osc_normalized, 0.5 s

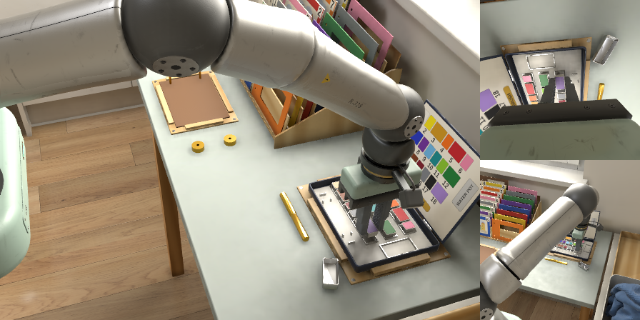R 649 -129 38, 0 0 -100, -100 0 0, 18. Base. Camera 265 -644 726, 23 71 -67, 95 -30 0

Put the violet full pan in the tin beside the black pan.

[-0.003, -0.012, -0.070, 0.007, -0.002, -0.007, 0.70, 0.000, 0.000, 0.000]
